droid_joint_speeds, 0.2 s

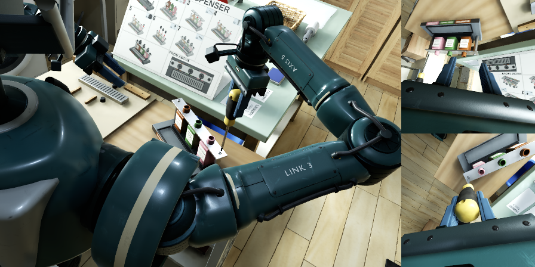R joints 110 52 -92 105 -74 99 -78, 433 -229 1079, 0 1 -100, 74 68 1, 33. L joints 91 59 -91 122 87 -44 4, 453 96 1020, 35 -62 -70, 87 50 0, 45. Torso joints 388. Base. Camera -165 -300 1536, 71 16 -69, 37 -92 16

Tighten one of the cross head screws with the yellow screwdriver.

[-0.08, 0.02, 0.04, 0.04, -0.06, -0.01, -1.53, 1.00, -0.01, 0.00, -0.01, 0.01, -0.03, 0.02, 0.01, 0.59, 0.009, 0.000, 0.000, 0.00]
